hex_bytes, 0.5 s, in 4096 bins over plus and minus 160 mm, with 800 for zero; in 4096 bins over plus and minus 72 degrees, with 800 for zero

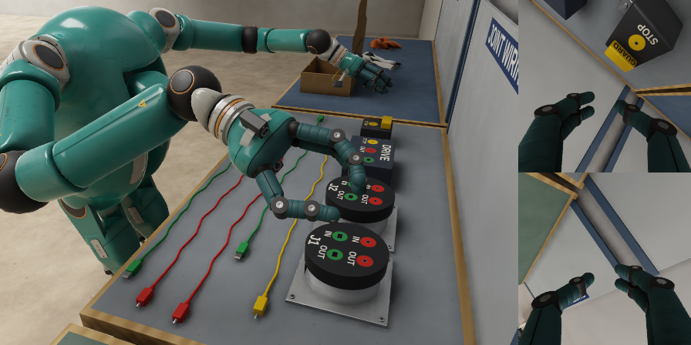R 85 233 359, 73 28 -62, 66 -53 54, 28, tips 0 -23 145, 12 22 147, -12 22 147. L 363 370 1151, 82 53 -24, -7 50 86, 28, tips 0 23 146, 12 -22 146, -12 -22 146. Base. Camera 539, 0 49 87, 100 1 0

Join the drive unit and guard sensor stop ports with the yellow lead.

D7368A71BADCAA09C3C56800800800800800800800800800AC18B080F54E96E52DC59800800800800800800800800800800800800
